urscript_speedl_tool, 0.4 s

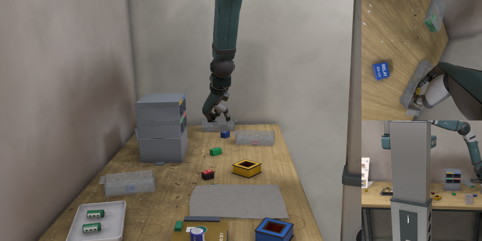R 133 361 1371, 50 82 29, -83 35 43, 15, tips 14 26 124, 15 67 125, 7 45 63. Base. Camera 386, -1 24 97, 100 6 0

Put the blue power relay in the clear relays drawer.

speedl(in_tool([-0.024, -0.032, -0.070, 0.00, 0.02, 0.04]), a=5)
rq_move(207)
set_thumb([0.002, -0.007, 0.000])
set_index([0.000, 0.006, 0.002])
set_middle([0.000, -0.003, 0.017])
set_base([0.000, 0.000, 0.000])
